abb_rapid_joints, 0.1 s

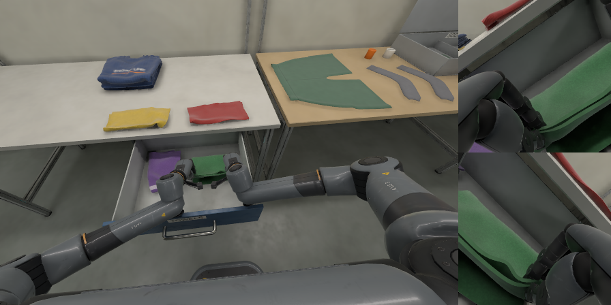R joints 48 41 -94 99 -5 -63 100, 540 -46 709, 22 -7 -97, 97 12 21, 0, tips 13 36 123, 24 49 125, 6 56 126, -13 48 121. L joints 15 45 -59 102 -15 -47 85, 533 121 702, 21 -11 -97, -98 1 -21, 0, tips 14 -37 123, 24 -50 125, 6 -50 126, -13 -47 121. Torso joints 617. Base. Head -5 52. Camera 125 -6 1365, 61 -5 -79, -9 -100 0
T_ROB_R: MoveAbsJ [48.0,41.2,-93.5,99.4,-5.5,-63.4,100.0], vmax, fine, tool0;
T_ROB_R: g_MoveTo 0.0;
T_ROB_R: Set_thumb [13.1,36.2,123.3];
T_ROB_R: Set_index [23.7,49.3,124.5];
T_ROB_R: Set_middle [5.6,55.6,126.0];
T_ROB_R: Set_ring [-12.6,47.6,121.3];
T_ROB_L: MoveAbsJ [14.9,44.6,-59.5,102.3,-15.4,-47.4,85.0], vmax, fine, tool0;
T_ROB_L: g_MoveTo 0.0;
T_ROB_L: Set_thumb [14.0,-37.0,123.2];
T_ROB_L: Set_index [23.7,-49.9,124.7];
T_ROB_L: Set_middle [5.6,-50.4,125.9];
T_ROB_L: Set_ring [-12.6,-47.5,121.2];
Set_torso [617.4];
Set_base [0.0,0.0,0.0];
Set_head [-4.9,52.1];

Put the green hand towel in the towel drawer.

T_ROB_R: MoveAbsJ [47.9,41.1,-93.6,99.1,-5.7,-63.1,100.1], vmax, fine, tool0;
T_ROB_R: Set_thumb [22.7,78.1,99.8];
T_ROB_R: Set_index [21.7,25.7,111.6];
T_ROB_R: Set_middle [5.6,39.0,117.3];
T_ROB_R: Set_ring [-12.1,47.5,121.3];
T_ROB_L: MoveAbsJ [14.7,44.4,-59.5,102.0,-15.8,-47.2,85.1], vmax, fine, tool0;
T_ROB_L: Set_thumb [22.6,-77.9,100.5];
T_ROB_L: Set_index [21.9,-25.3,111.5];
T_ROB_L: Set_middle [5.6,-34.4,116.7];
T_ROB_L: Set_ring [-13.1,-47.4,121.2];
